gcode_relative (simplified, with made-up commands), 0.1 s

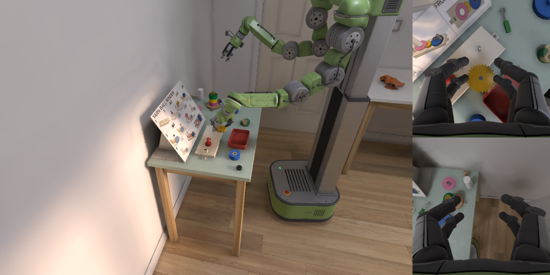R 585 -340 301, 57 -5 -82, -8 -100 0, 70, tips 18 -43 147, 18 43 147, -18 43 147, -18 -43 147. L 622 205 109, 27 -46 -85, -86 -51 0, 43, tips 18 29 147, 18 -30 147, -18 -32 147, -18 32 147. Base. Camera 623 1378 902, 5 -80 -60, -100 -4 -3

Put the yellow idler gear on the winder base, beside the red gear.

T1 G91 G1 X0.0 Y0.0 Z0.0 A0.0 B0.0 C0.0 S70.2
T2 G91 G1 X0.0 Y0.0 Z0.0 A0.0 B0.0 C0.0 S43.5
M100 (base) 0.2 2.2 -0.2
